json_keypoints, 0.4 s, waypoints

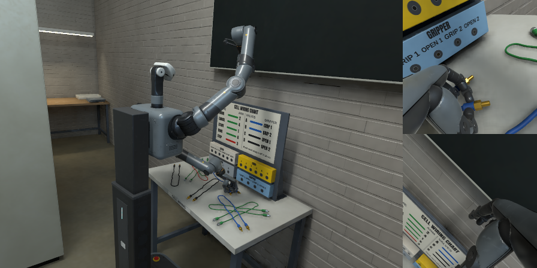R 552 -178 775, 0 0 -100, 100 0 0, 96, tips 17 -13 122, 29 106 123, 6 107 125, -18 107 121. L 470 -230 1, -18 -25 -95, -86 51 3, 0, tips 16 -34 107, 25 -55 109, 6 -44 66, -13 -41 58. Base. Camera -753 -1060 807, 71 65 -27, 68 -73 6
{"right": {"points": [551.9, -177.9, 894.9, 493.9, -177.9, 774.9, 609.9, -177.9, 774.9], "thumb": [16.8, -12.7, 121.9], "index": [29.1, 105.9, 123.5], "middle": [5.6, 107.0, 124.6], "ring": [-18.0, 106.8, 121.1]}, "left": {"points": [492.2, -200.0, 114.6, 461.4, -225.2, 1.0, 478.6, -235.3, 0.3], "thumb": [16.3, -33.7, 107.0], "index": [24.7, -55.4, 108.8], "middle": [5.6, -43.6, 65.8], "ring": [-13.4, -41.2, 57.9]}, "base": [0.0, 0.0, 0.000]}

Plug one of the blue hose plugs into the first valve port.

{"right": {"points": [552.3, -178.0, 894.8, 494.3, -177.9, 774.8, 610.3, -177.9, 774.8]}, "left": {"points": [492.1, -199.5, 160.5, 461.3, -224.7, 46.9, 478.5, -234.8, 46.2], "thumb": [20.6, -51.7, 97.7], "index": [23.7, -37.7, 96.4], "middle": [5.6, -44.6, 63.4], "ring": [-13.3, -42.0, 57.1]}}
